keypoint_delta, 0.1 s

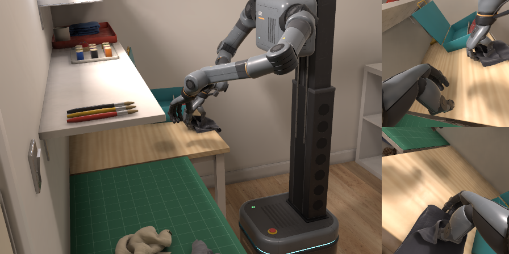R -17 774 1927, 13 99 6, -93 14 -33, 42, tips 17 18 124, 26 76 125, 6 76 125, -15 76 121. L -68 662 1702, 1 100 1, 70 0 -71, 35, tips 17 -21 124, 26 -72 125, 6 -72 125, -15 -73 121. Base. Camera 1581, -2 38 93, 100 6 0

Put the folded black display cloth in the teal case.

R502499500502501503492501499t500496500i501504500m500503500r499504500 L500500500497500503503500497t500500500i500500500m500500500r500500500 B500500500
